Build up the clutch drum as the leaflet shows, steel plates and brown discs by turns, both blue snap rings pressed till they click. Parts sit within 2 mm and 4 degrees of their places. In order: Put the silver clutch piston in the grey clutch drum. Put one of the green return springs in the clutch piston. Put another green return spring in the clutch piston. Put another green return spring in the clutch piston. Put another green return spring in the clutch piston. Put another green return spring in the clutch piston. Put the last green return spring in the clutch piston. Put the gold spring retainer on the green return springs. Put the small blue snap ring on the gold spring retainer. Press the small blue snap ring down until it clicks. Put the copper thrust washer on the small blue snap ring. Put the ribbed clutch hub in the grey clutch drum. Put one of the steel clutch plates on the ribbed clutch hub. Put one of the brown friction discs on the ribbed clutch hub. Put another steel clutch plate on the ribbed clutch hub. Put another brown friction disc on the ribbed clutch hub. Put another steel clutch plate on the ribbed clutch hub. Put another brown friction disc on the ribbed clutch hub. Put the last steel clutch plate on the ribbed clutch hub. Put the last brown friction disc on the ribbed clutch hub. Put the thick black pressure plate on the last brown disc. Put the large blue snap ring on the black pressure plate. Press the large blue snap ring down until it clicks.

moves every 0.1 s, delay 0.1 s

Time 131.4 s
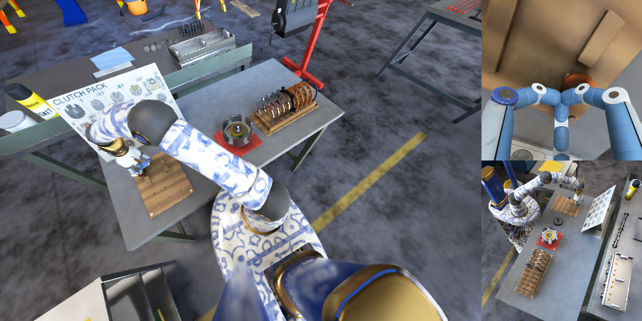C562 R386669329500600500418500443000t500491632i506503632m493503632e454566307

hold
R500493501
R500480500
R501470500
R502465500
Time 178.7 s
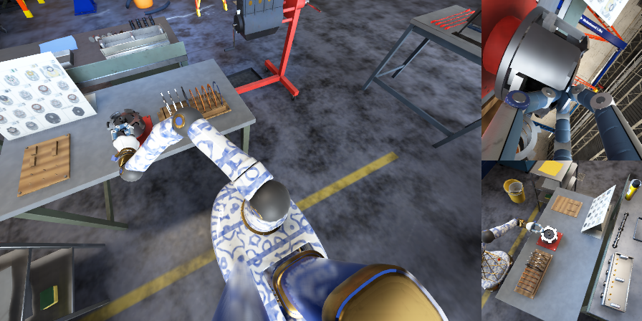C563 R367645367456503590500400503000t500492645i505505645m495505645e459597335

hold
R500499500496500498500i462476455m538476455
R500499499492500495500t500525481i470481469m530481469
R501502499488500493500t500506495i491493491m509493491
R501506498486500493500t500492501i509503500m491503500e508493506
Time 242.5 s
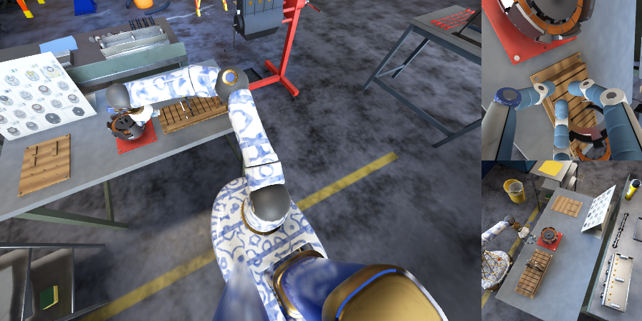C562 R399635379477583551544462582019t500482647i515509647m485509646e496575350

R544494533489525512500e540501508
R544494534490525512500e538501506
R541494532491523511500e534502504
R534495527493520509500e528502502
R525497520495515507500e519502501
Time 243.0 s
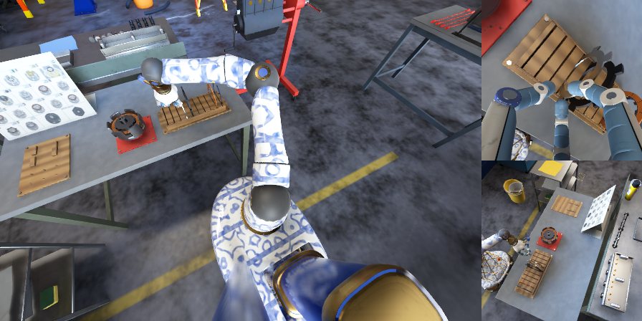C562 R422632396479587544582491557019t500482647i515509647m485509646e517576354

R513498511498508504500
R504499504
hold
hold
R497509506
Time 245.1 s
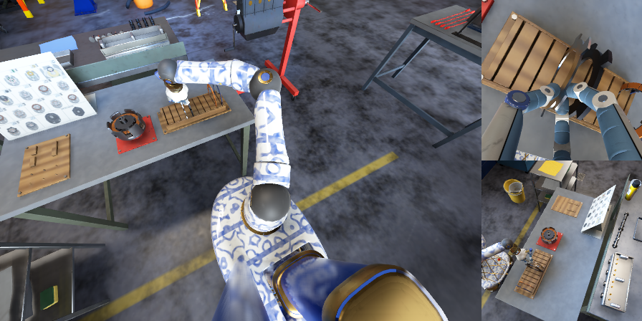C562 R426641406479587544589498545005t500489647i509505648m492505647e518581356

Rt500518491i482489486m518489487
Rt500531480i468481468m533481470
Rt500538469i461476452m539477454
Rt500536470m538477455
Ri463476454
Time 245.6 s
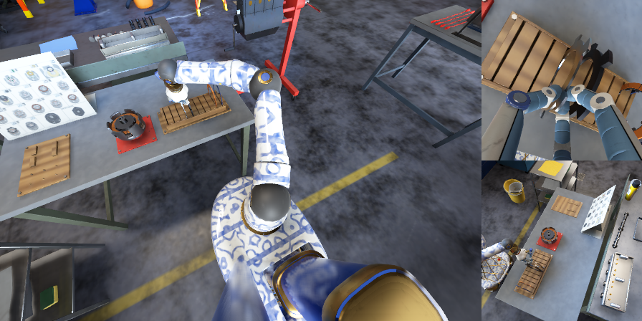C562 R426641406479587544589498545000t500492646i504505645m495505644e518581356

Rm537477456
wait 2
R500490500
R500480500
R499475498501499499500
R498476496502496498500e498493497
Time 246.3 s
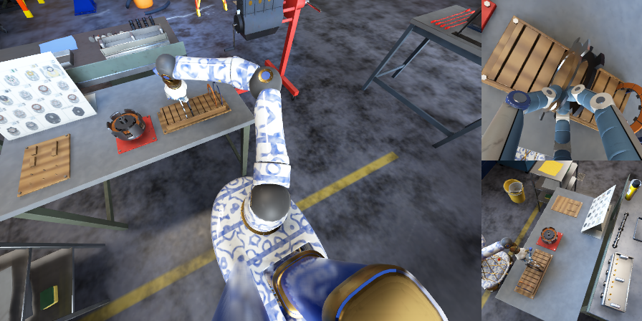C562 R426636406479587544589498545000t500493645i504505645m495505644e518580356

R493480492507489495500
R488484488511482492500
R481487483513477489500
R476490481514475487500
R471494479514474486500
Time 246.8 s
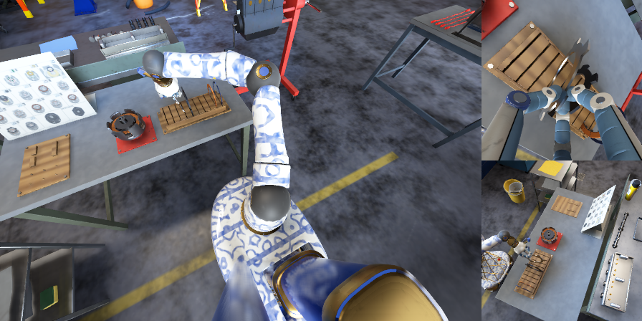C562 R420627401477583551571479567000t500493645i504505645m495505644e516574353

R469495478514474485500
R467497477514475484500e473496494
R466499476515475484500e471498493
R463501475518477485500e469497490
R463502475522480487500e467496488
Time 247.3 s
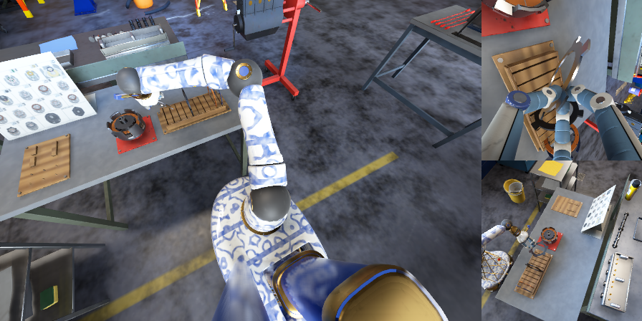C563 R402625389473575561524444579000t500492645i504505645m495505644e503571350

R461505474526483489500e464498486
R461507474528486492500e461503485
R462510474530490497500e457509483
R464512476532493500500e454516482
R465513477532494502500e452525481
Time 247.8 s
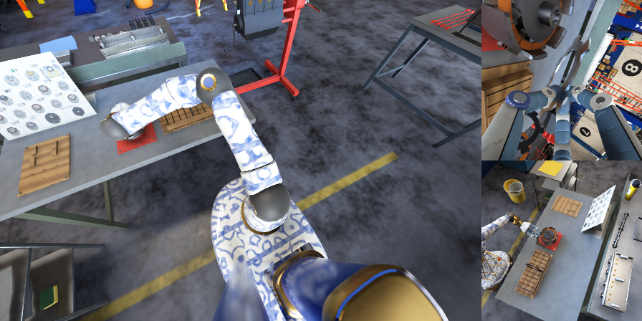C562 R381628377464543583496411545000t500493645i504505645m495505644e482572342

R466514479531495503500
R474517483525496503500
R483519489518497503500
R492513495510499502500
R497505498
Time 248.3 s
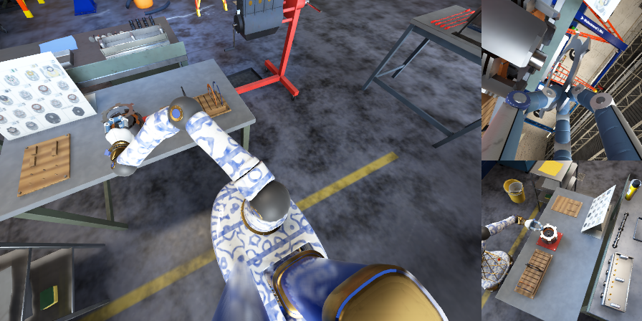C562 R367635368456503590497400502000t500493645i504505645m495505644e461586333

hold
hold
R502503500497498498500
R502507500494497497500
R502511500495498497500
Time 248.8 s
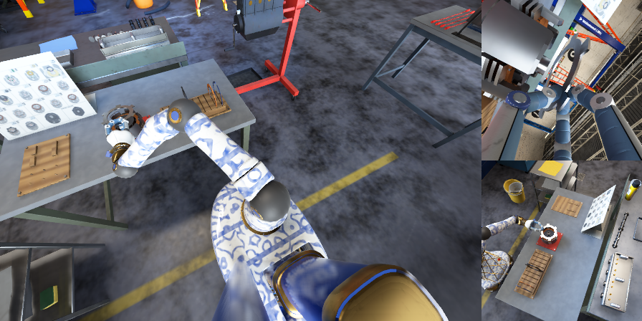C562 R367637367455505589495400503000t500493645i504505645m495505644e460587332

R501513500
R500514500
R500512500
R500507500
hold
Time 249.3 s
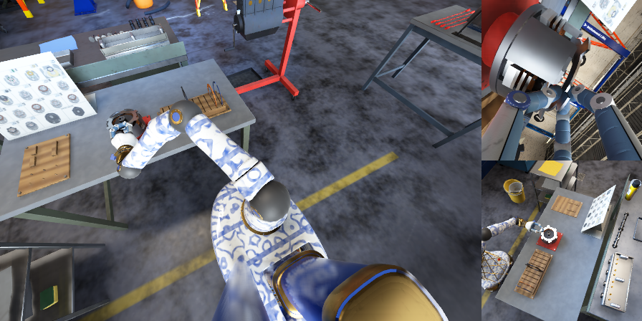C562 R367644367454509588493400506000t500493645i504505645m495505644e460590333

hold
R500499500494501499500t500527480i469480468m531481470
R500499500489503498500t500510495i487492492m512492492e506497505
R501498500487502496500t500499500i500500501m500500501
R501499499486501494500t500499500i501500500m499500500
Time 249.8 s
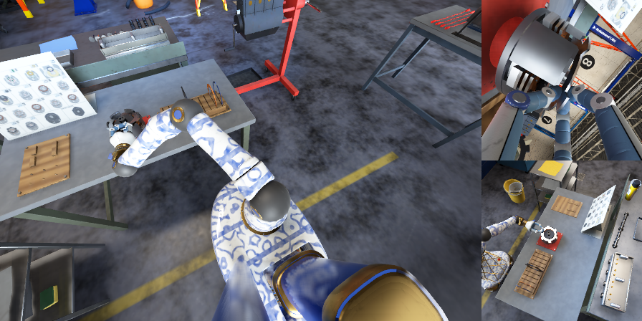C562 R367644367457519588491402517000t500491646i505505646m494505645e461589334

R502500498485500493500t500499499i501501499m499501499
R501501496484499492500t500500499i501501499m499501499
R502501495484499492500t500496499i505503499m496502499
R503500493484500493500t500493500i507503500m494502501
R504498492486500494500t500493500i507502501m494502502
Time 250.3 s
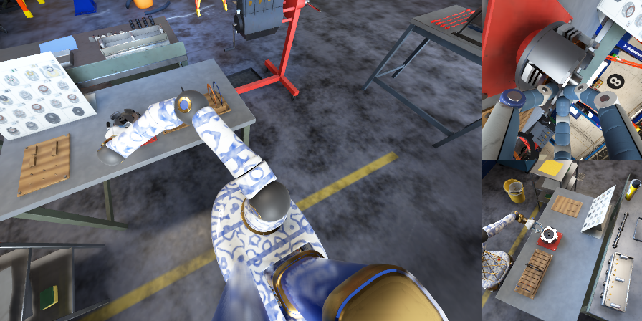C562 R368646365461548579479412543009t500486646i509507646m491507645e466584336

R504497491489500495500t500495500i505501501m495502502
R505495489494500497500t500497500m497501501
R506493488t500499500e504495501
R505495492t500502500
Rt500503500
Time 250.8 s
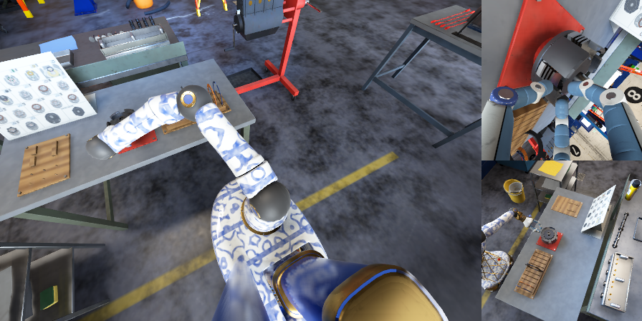C562 R371644360465560572474420554021t500479646i515509646m485509647e468580337

R500500500
hold
R500499500499501501500
R503497500494505504500
R510495502489510507500
R526492511485514510500
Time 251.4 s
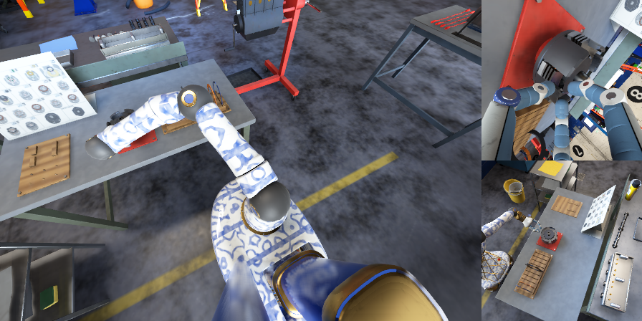C562 R372644360466562571477422558020t500482646i515509647m485509647e469580338

R541490522484518511500e538490522
R551489530484519510500e547490524
R554490532484518509500e552491522
R555490533484518509500e554493519
R555490534484519508500e554496516
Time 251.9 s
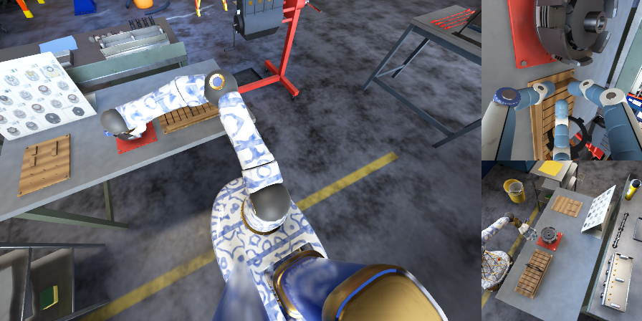C562 R393639371473575561512440579020t500482646i515509647m485509647e489575348

R554491535485519508500e551498512
R553492536486519507500e548500509
R552492539487519507500e544502506
R551492540487519506500e539504504
R550494541487519505500e533506503
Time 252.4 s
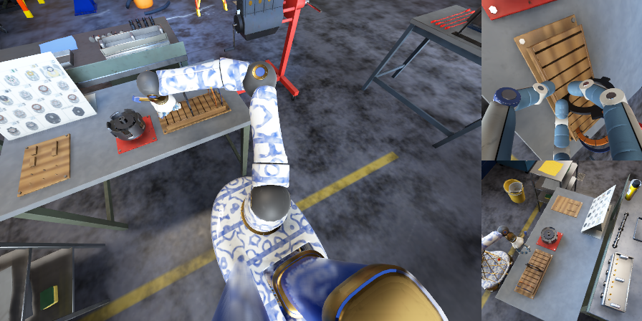C562 R421635389480586547547466581020t500482646i515509647m485509647e516575353

R549494542488519504500e527507502
R548494543489519504500e521507502
R547495544489520503500e514508502
R545495544489519503500e506508503
R544496542490518503500e502509504
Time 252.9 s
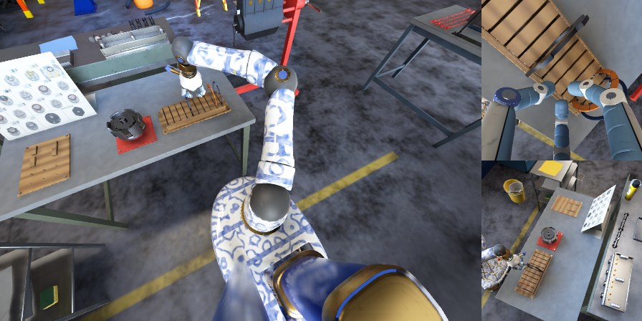C562 R447632411486594533576488564020t500482646i515509647m485509647e529579355

R537496535492515502500
R528497526494512501500
R514499514
R505499505500502500500
R500499500
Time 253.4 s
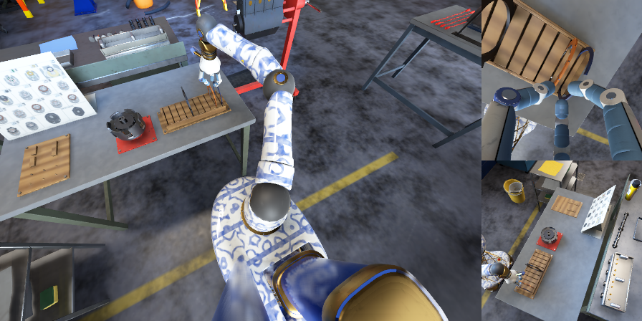C563 R464631426490597522589499545020t500482646i515509647m485509647e529582356

hold
hold
hold
R498512501499500500500
R496524502
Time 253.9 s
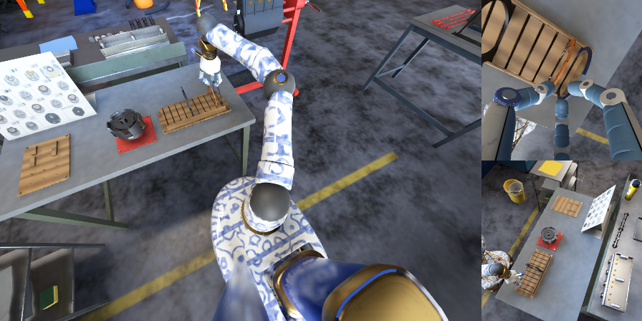C562 R464631427490597523589499545020t500482646i515509647m485509647e529582356

R496527504499500500500
R498523504
R499513503
hold
R500500500
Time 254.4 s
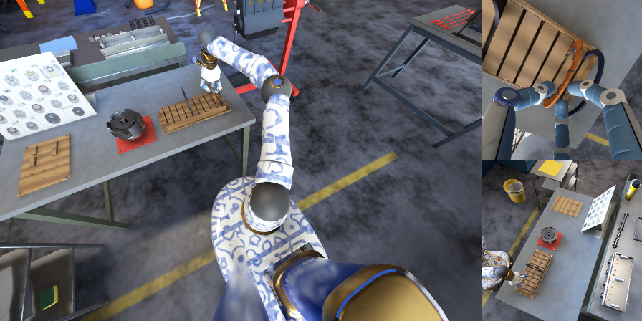C563 R462642428490597521589500545020t500482646i515509647m485509647e528587358

hold
Rt500502500i498499500m503498500
Rt500504500i496497500m505497500
Rt500504500
Rt500504500i496497500m505497500
Rt500504500i495498500m505497500
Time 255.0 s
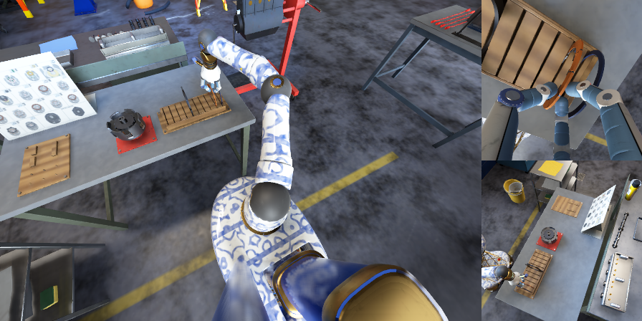C562 R462642428490597521589500545011t500486646i512507647m489506647e528587358

Rt500504500i495498500m505497500
Rt500505500i495497500m505497499
Rt500499500i495497500m501499499
Rt500508496i490494494m511493493
Rt500522486i474484477m528483477
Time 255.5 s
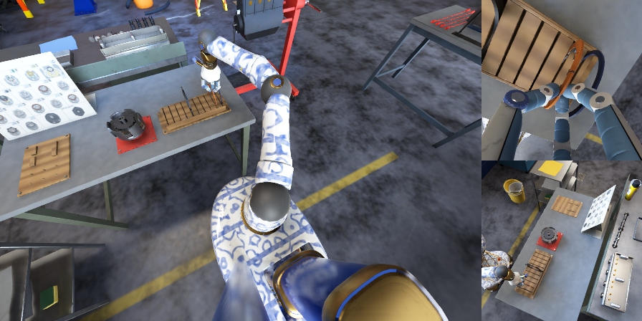C562 R462642428490597521589500545003t500488647i507504648m493505647e528587358

Rt500534474i463478457m539477457
Rt500536471i461477452m540477451
Rm540477452
hold
Ri463478455
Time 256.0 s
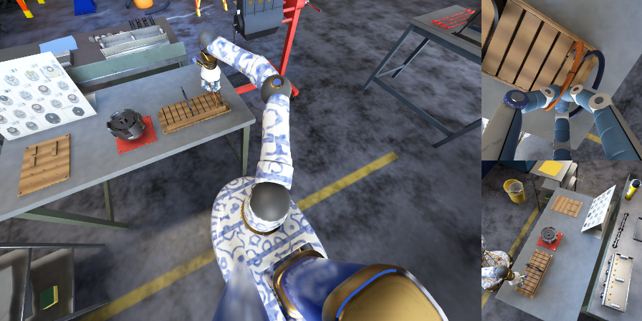C563 R462642428490597521589500545000t500491645i503503645m496503645e528587358

hold
hold
R500490500
R500480499
R499475498501499500500
R498474497502497499500
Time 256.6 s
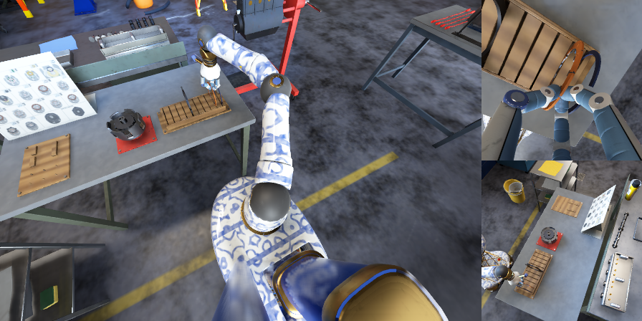C563 R462638428490597521589500545000t500491645i504503645m495503645e527586357

R492470492507490498500
R487465487513483497500
R484459483517478497500e517479489
R481456481519475497500
R475457478520474496500
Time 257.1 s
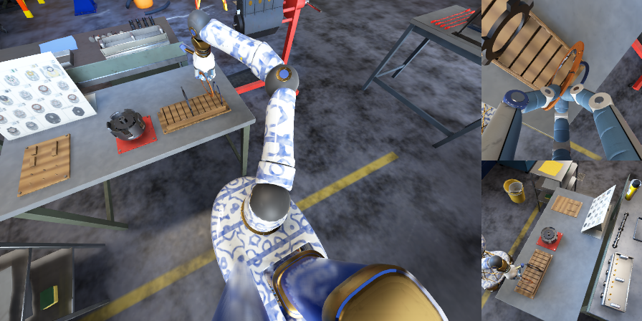C562 R456618423486592537574485566000t500491645i504503645m495503645e532574352

R468461474519474495500
R458473471516478494500
R450486469513482494500e479490497
R445496469510485494500e470495500
R444502468509487495500e465496500
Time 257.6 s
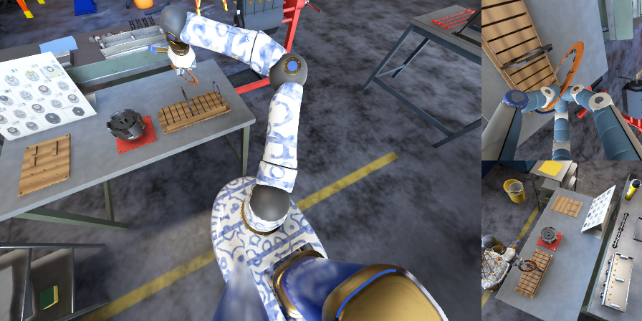C562 R438604411476581554542459581000t500491645i504503645m495503645e529566348

R444507468511489495500e462495498
R446511468514490494500e460496496
R447515467517490494500e459498494
R448519467519490494500e457501493
R449523467522490494500e454505491
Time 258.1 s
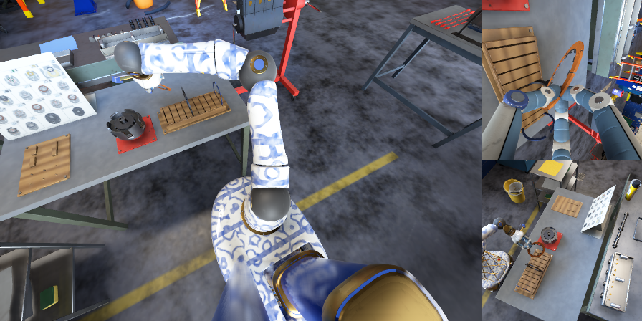C562 R408608394472570566520437575000t500491645i504503645m495503645e508565347

R451527468525490495500e451510490
R452530468527491495500e447517488
R453533468528491495500e443524486
R454533469528492495500e443530482
R457533472527492496500e446535480
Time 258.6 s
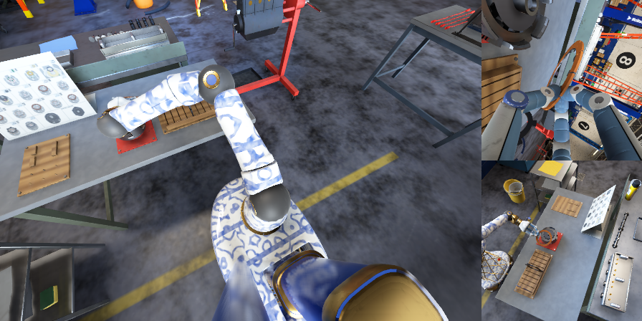C562 R382621378464538585500409541000t500491645i504503645m495503645e481571341

R467532478521494497500
R480528486514496498500
R492517495507498499500
R498506499
hold
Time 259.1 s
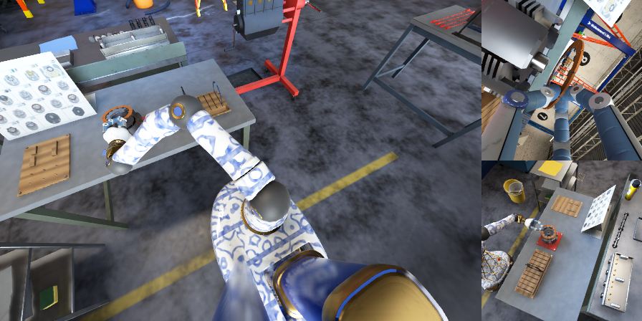C562 R367635367457511589493401509000t500491645i504503645m495503646e462586333

hold
R501509501500499499500
R502517501500499497500
R501519500
R501515500
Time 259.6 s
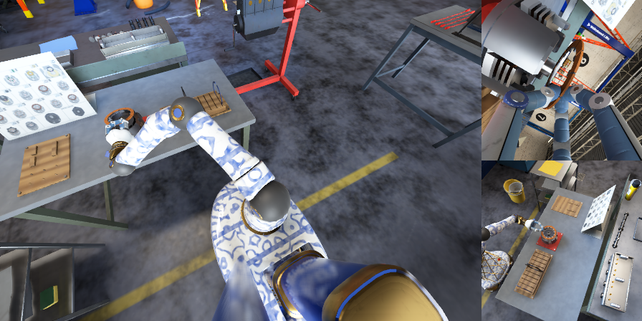C562 R367639367456512589491401509000t500491645i504503645m495503646e461587334

R501508500
hold
hold
R500499500494500500500t500527481i469481468m534481467
R500499501487501500500t500510495i487493492m513492492
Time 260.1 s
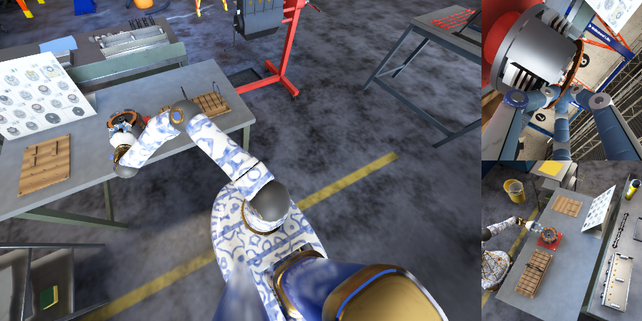C562 R367643367456512589490401509000t500491645i504503645m495503646e460590334

R500498501484501497500t500499500i500500501m500500501e511492508
R500498501483500493500t500499500i501500500m499500500
R500499500481499491500t500499499i501500499m499500499
R500500500479499490500t500499499i501501499m499501499
R500501499479500490500t500496499i505503499m495503499
